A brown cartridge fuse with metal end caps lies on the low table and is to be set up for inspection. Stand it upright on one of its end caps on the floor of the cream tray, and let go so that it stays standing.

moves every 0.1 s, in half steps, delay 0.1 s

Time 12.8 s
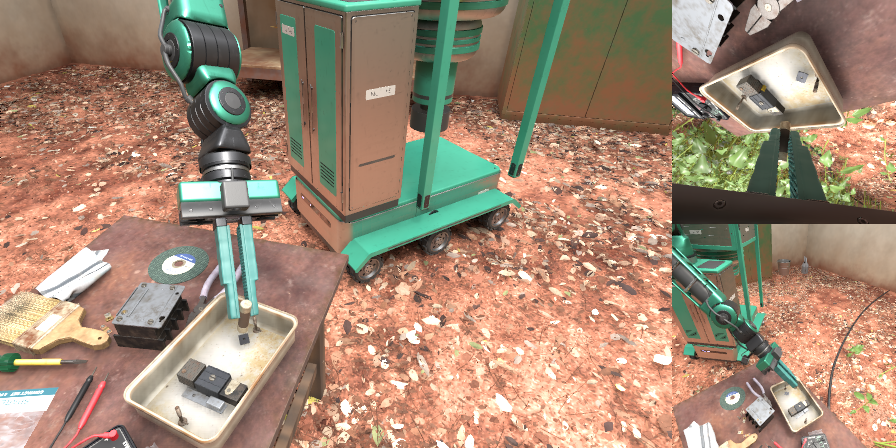C535 R469597339517568428592515536012e435473458

R493516490491526472500
R498510494494514485500
R499504498
R501502502
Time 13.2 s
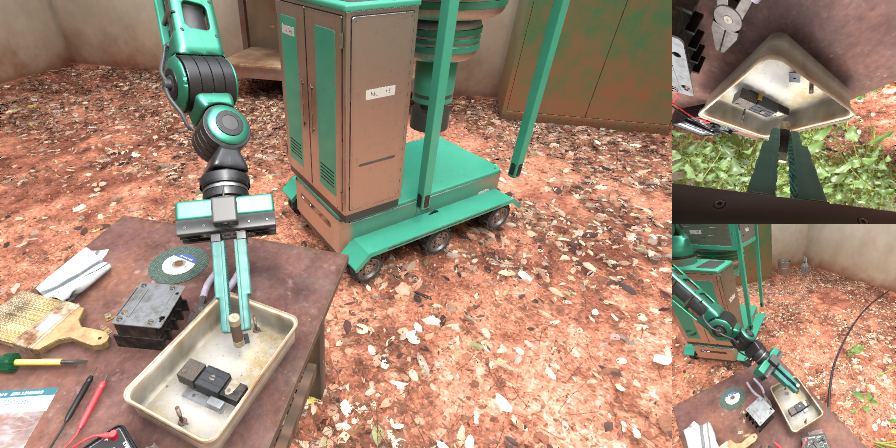C535 R467601337516561422598500520012e430485462

hold
hold
hold
R503506501
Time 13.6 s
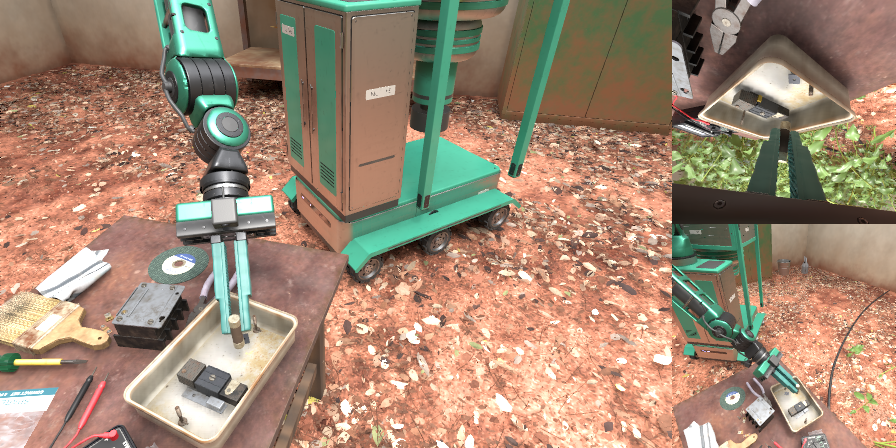C535 R467601337516561422598500520012e430486462

R503514501
R503524501
R500528500
R503532501
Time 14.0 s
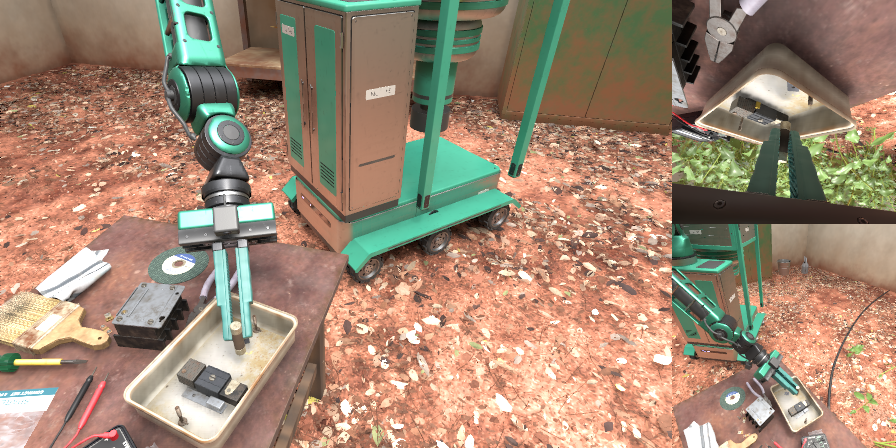C535 R467605336516561422598500520012e431488461

R501526502e508550504
R502520503
R499516503
R502508499
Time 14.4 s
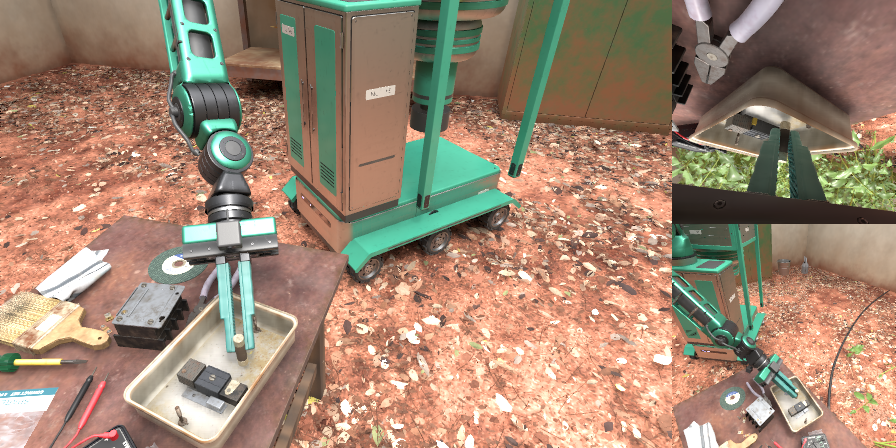C535 R467611337516561422598500520012e432494462

R503504501
hold
hold
R501500502500500500518
hold
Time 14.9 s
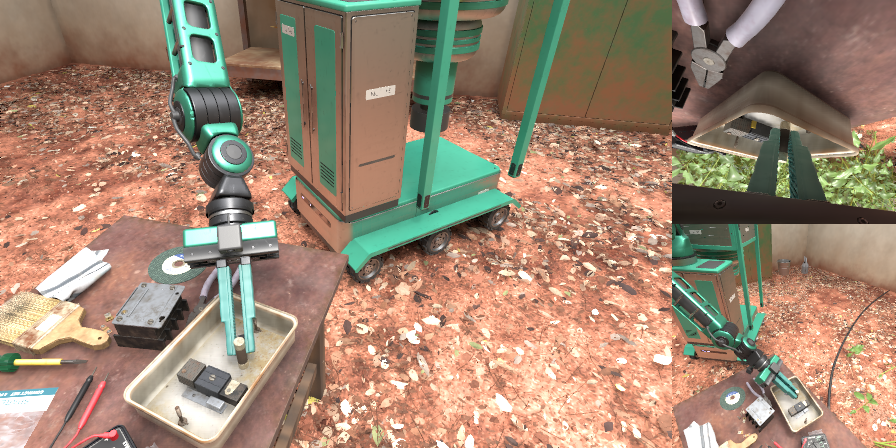C535 R467612336516560422598500520012e432496462

hold
hold
hold
hold
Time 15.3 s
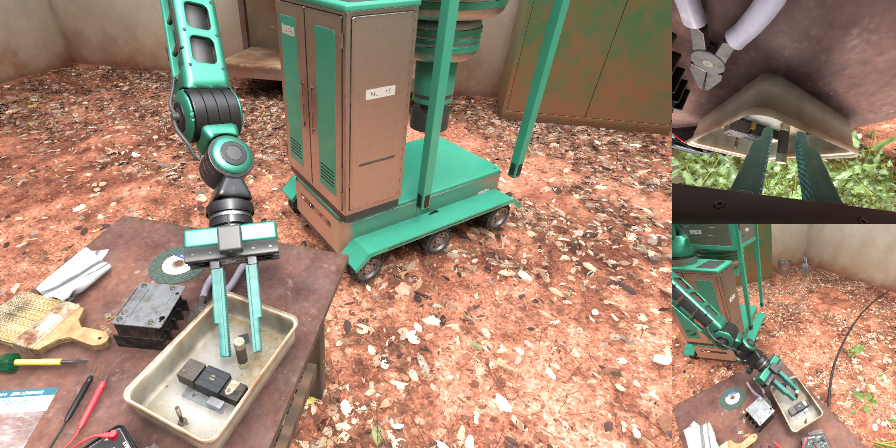C535 R467612337516560422598500520030e432496462

R501494504
R500486510
R498472521
R494454533503500501500
R491438543508500502500
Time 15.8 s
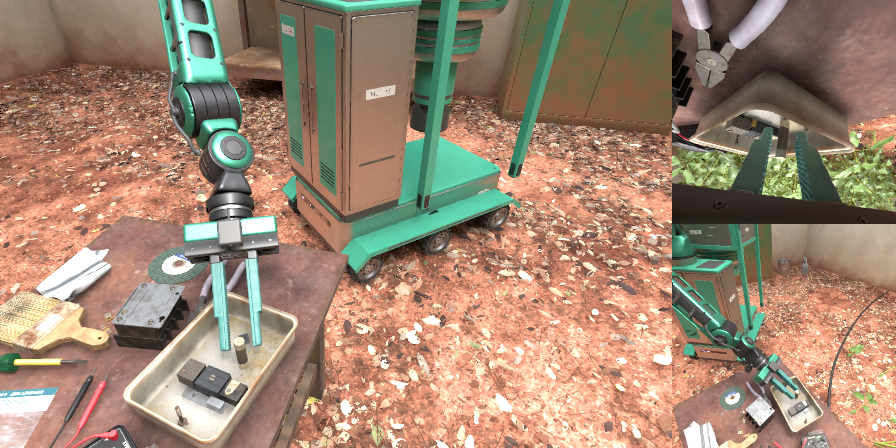C535 R467609339516560422598500520030e430493463

R491426547517500503500
R493422546522500504500
R494420541523500506500e493410507
R494428531521500505500
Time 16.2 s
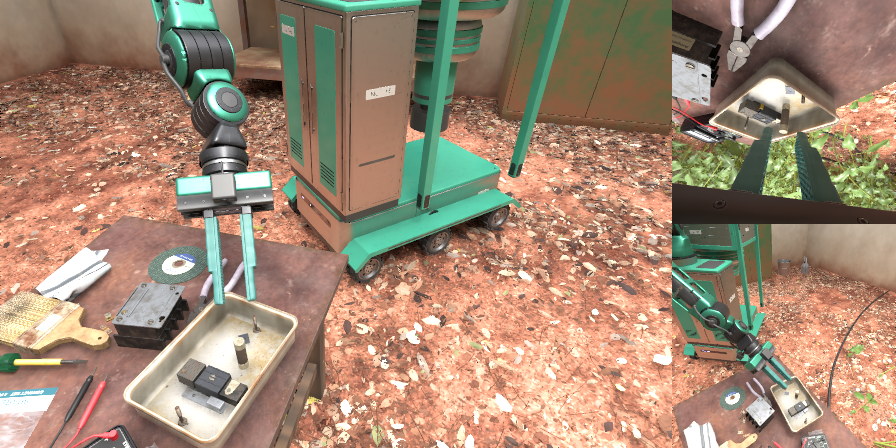C535 R465596348515568428598500520030e425474465

R498446521516500501500
R498470511508500502500
hold
hold
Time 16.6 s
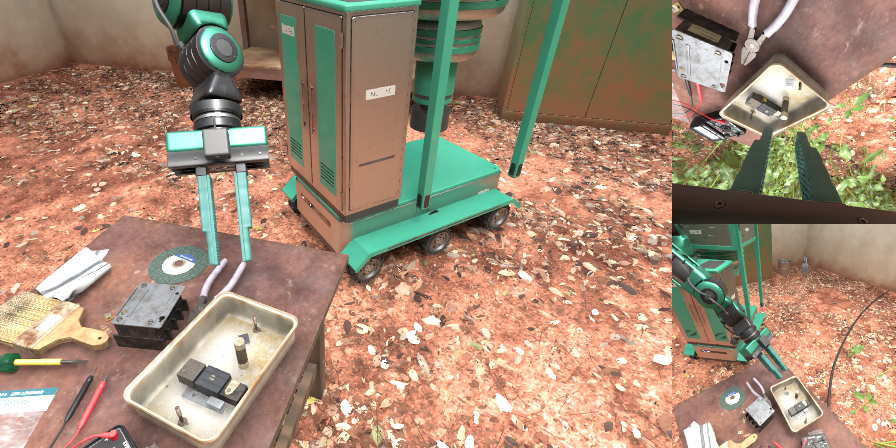C535 R464585352513575435598500519030e425459466

R503498501
hold
hold
R501498502
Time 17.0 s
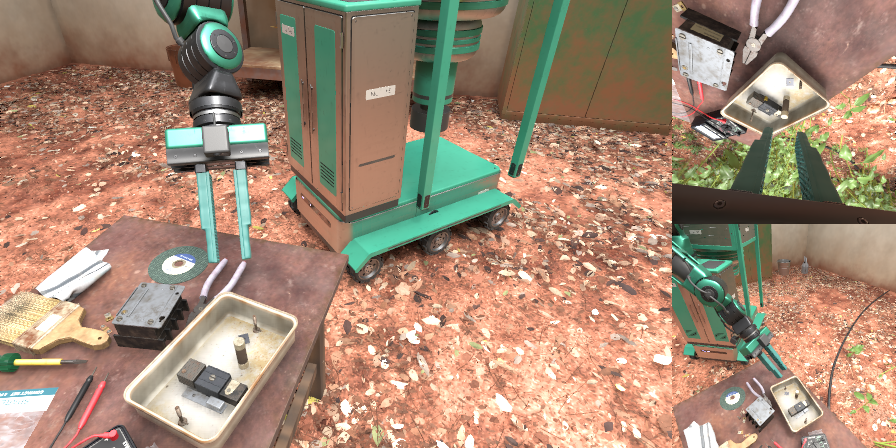C535 R464584352513575435598500520030e425459466

hold
hold
hold
hold
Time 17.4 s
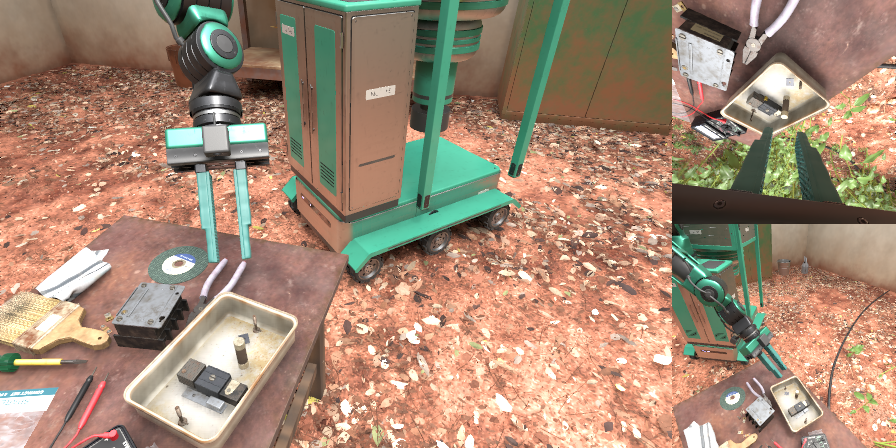C535 R464584352513575435598500520030e425459466

hold
hold
hold
hold
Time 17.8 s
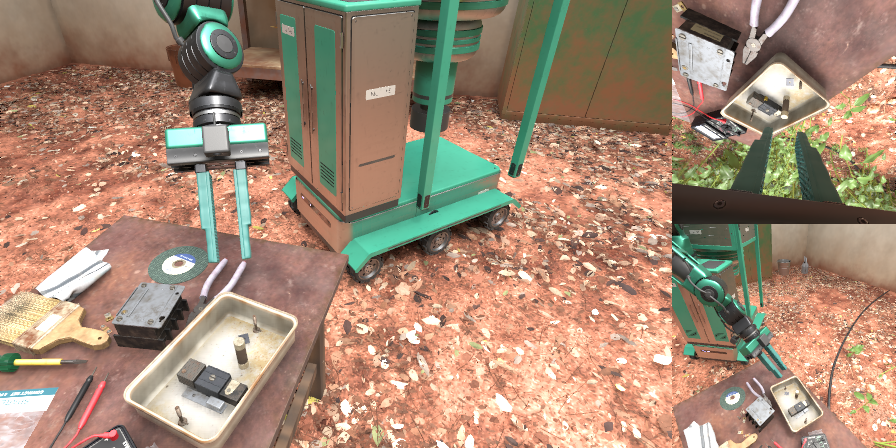C535 R464584352513575435598500520030e425459466

done
